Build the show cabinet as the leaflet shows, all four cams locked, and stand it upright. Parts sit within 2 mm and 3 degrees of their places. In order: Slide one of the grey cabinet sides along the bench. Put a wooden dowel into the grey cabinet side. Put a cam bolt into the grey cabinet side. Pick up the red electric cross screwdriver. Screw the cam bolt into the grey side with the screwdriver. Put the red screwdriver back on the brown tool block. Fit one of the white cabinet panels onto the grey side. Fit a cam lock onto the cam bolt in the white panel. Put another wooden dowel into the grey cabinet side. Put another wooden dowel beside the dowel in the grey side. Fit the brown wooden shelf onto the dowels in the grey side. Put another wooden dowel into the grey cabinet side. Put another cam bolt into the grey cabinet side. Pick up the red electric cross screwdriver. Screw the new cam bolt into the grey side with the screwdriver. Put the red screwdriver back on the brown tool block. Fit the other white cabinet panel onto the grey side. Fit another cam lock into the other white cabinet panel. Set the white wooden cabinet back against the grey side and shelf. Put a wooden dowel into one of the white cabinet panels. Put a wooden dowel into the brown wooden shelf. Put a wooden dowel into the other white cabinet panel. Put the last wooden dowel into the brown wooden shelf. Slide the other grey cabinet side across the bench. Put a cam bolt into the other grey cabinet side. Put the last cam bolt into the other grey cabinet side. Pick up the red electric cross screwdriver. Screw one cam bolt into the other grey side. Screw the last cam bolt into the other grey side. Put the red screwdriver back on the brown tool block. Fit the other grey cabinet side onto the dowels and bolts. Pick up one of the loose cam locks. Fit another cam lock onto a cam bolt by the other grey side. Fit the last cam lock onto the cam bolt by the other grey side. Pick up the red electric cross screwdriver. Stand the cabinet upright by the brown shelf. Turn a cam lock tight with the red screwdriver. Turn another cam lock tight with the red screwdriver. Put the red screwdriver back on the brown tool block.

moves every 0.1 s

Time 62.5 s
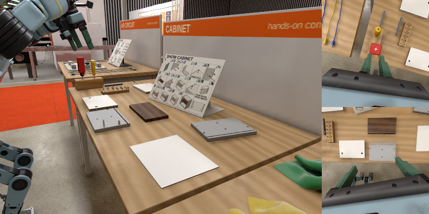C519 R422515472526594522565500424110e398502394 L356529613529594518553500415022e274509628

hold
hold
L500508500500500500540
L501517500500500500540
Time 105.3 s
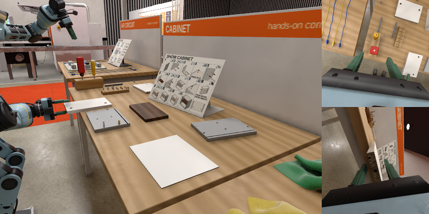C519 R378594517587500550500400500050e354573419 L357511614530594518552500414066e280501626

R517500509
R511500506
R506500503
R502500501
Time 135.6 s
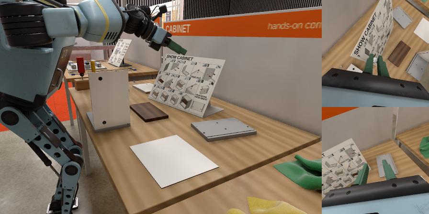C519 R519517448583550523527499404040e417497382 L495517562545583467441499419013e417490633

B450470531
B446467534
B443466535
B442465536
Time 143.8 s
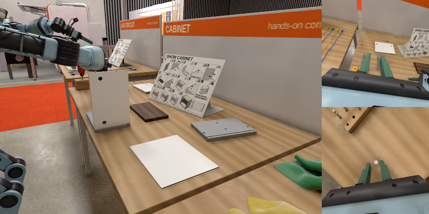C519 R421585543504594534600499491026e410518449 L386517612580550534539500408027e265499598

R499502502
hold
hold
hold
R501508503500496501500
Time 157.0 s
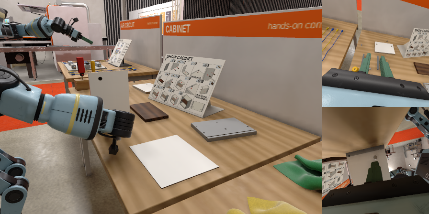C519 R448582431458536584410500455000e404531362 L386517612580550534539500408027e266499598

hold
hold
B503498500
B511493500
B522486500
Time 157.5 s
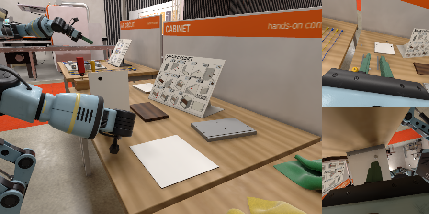C519 R449581431458536584411500455000e406531362 L387516612580550534539500408027e268499598

B533478499
R503502500 B542472499
B547469499
B549468499
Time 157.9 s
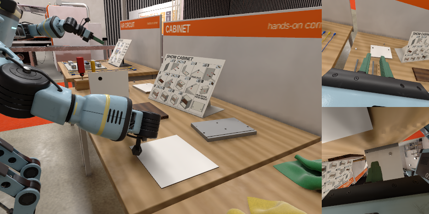C519 R470582429459535584410500456000e426531360 L408517610580550534539500408027e288499596

B548468499
B545471500
B538475500
B528482499
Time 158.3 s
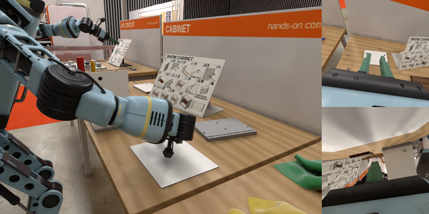C519 R491582427458535584410500456000e449531358 L430517608580550534539500408027e311499594

B516489499
hold
hold
hold
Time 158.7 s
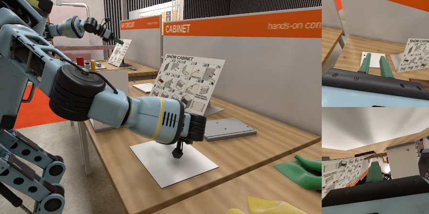C519 R498582426459535584410500456000e454531357 L437517607580550534539500408027e316499594

hold
hold
hold
hold
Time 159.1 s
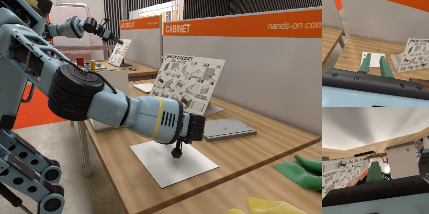C519 R498582426459535584410500456000e454531357 L437517607580550534539500408027e316499594

L499506498501504503494
L499515495503509507500
L499528491505516513500
L498539488506522518500
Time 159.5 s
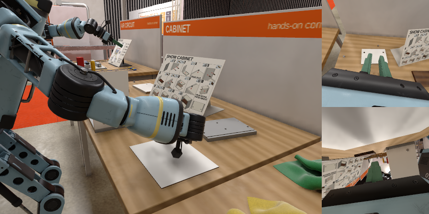C519 R498582426459535584410500456000e454531357 L436523605578557525526507404021e317500594

L496545486507526521500
L495547485508527522500
L495547485508527522500
L494547486508527522500
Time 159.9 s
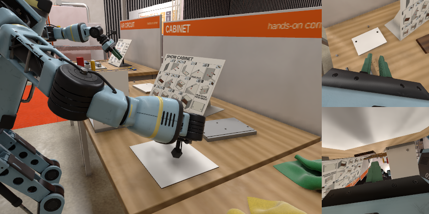C519 R498582426459535584410500456000e454531357 L435541599565576507489518402021e323502595

L493547487508528522500e528506501
L493546488509528522500e532506500
L493545489509527522500e535508498
L493545488508527522500e537510496
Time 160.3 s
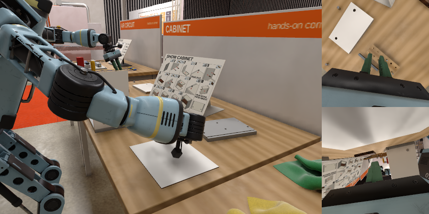C519 R498582426459535584410500456000e454531357 L432563593533594495440517422021e336506595

L493543489508526522500e538510494
L493540491508524520500
L495529494506519515500
L497518496504512509500
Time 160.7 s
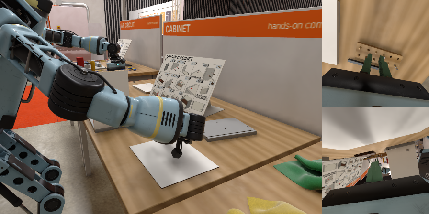C519 R498582426459535584410500456000e454531357 L429580589504600498414502449021e351510592

L498508499502505504500
L499503499
hold
L500500500500500500500
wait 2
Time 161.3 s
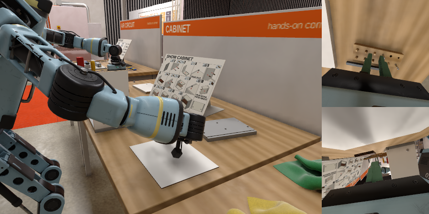C519 R498582426459535584410500456000e454531357 L428582589500600500412500453021e353511592

hold
L501510500
L502519500
L501521500
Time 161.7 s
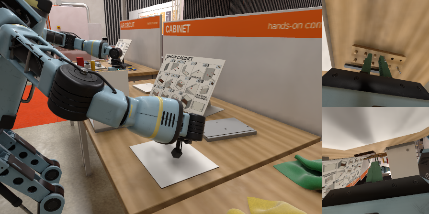C519 R498582426459535584410500456000e454531357 L429587589500600499412499453021e353513591

L501516501
L500510500
hold
hold
hold
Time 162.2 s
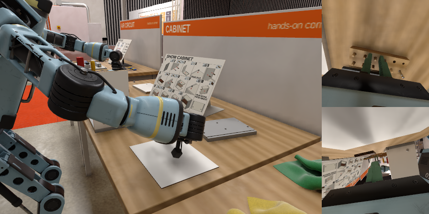C519 R498582426459535584410500456000e454531357 L429590589500600500412500453021e354515590

hold
L500501501
L499503501
hold
hold
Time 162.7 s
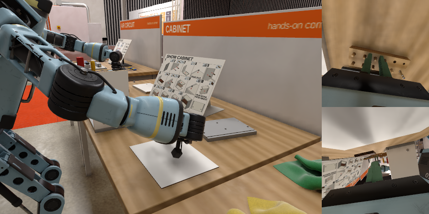C519 R498582426459535584410500456000e454531357 L428591589500600500412500453021e354515590

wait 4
L500500499
hold
hold
hold
L500500500500500499480
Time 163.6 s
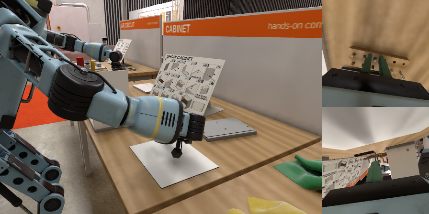C519 R498582426459535584410500456000e454531357 L428591588500600500412500453021e354515590

hold
hold
hold
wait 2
L500495500
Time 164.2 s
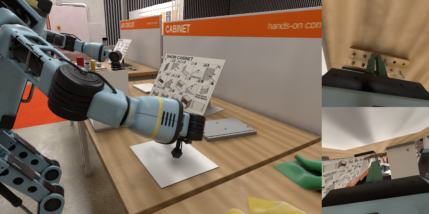C519 R498582426459535584410500456000e454531357 L428591589501600500412500453006e353515590

L500490500
L500481499
L502475495500499501500e501487502
L508475485500497501500
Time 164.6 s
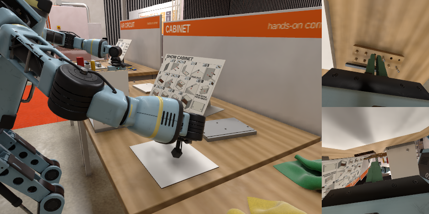C519 R498581426459535584410500456000e454531357 L429582587500600500413500452006e353512591

L513481473499494501500
L518488460498492501500
L521490452499491501500
L521491448499490501500e531500488
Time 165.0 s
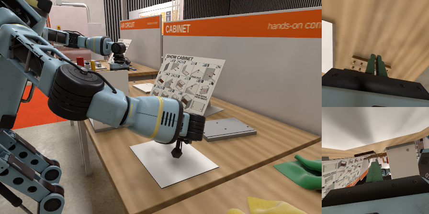C519 R498582426459535584410500456000e454531357 L436577572499600498418498443006e362511589

L520491447499489501500e531498486
L517492447499490501500
L515492446499490501500
L512497445499490501500
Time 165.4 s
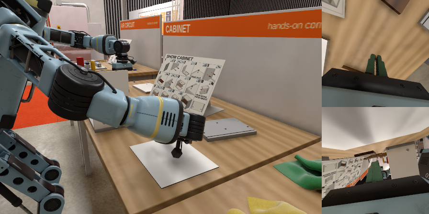C519 R498582426459535584410500456000e454531357 L444574549498600497428496431006e375511582

L511498445500490501500
L509500445500489501500e529503477
L506501444500489500500e528502476
L504502444501490500500
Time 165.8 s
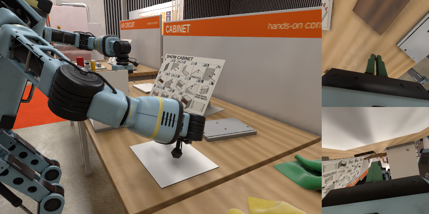C519 R498582426459535584410500456000e454531357 L448573522497600497441496419006e387513573

L502503445501490500500
L499507445501489499500
L497510445501489499500
L494513445501490499500
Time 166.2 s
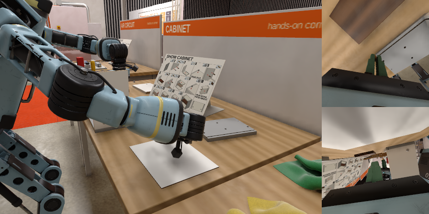C519 R498582426459535584410500456000e454531357 L448577498498600499455498411006e398517560

L493513447501490499500e517510466
L491514449501490498500e515510467
L490512453500490498500e512510468
L491510465500492499500
